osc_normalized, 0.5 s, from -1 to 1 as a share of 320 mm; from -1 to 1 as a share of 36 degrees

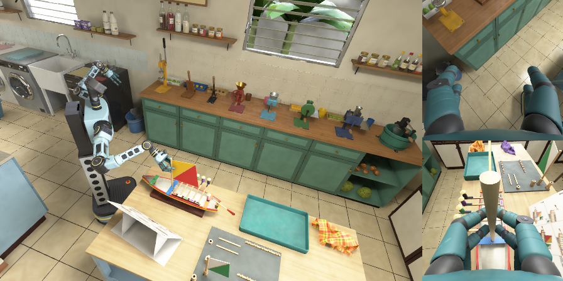R 457 -638 301, 57 -59 -57, -72 -70 0, 0, tips 19 -7 130, 19 5 130, -19 10 130, -19 -12 130. L 232 613 395, 62 10 -78, 8 -99 -7, 112, tips 19 66 131, 19 -66 131, -19 -66 131, -19 66 131. Base. Camera 231 -1628 1358, 35 70 -62, 92 -38 8

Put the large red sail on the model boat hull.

[-0.001, -0.001, -0.025, 0.000, 0.000, 0.000, 1.00, 0.000, -0.001, 0.004, 0.000, 0.000, 0.000, 0.000, 0.000, 0.000, 0.000, 0.000, 0.000, 0.000, 0.000, 0.000, 0.000, 0.000, 0.000, -1.00, 0.000, 0.000, 0.000, 0.000, 0.000, 0.000, 0.000, 0.000, 0.000, 0.000, 0.000, 0.000, 0.000, 0.000, 0.000]
